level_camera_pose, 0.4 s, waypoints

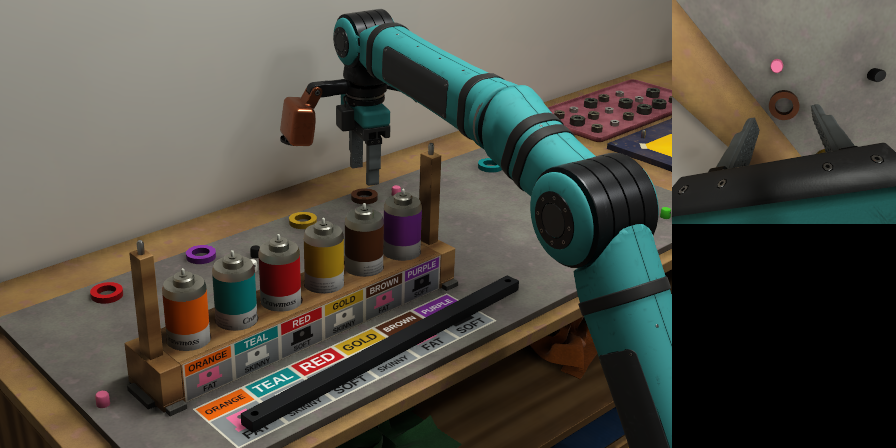R 42 671 1560, 0 100 0, 33 0 -94, 66. Base. Camera 738, 0 44 90, 100 1 0
R510668640500600500533500406066 B500500500

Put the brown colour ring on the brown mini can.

R511678640
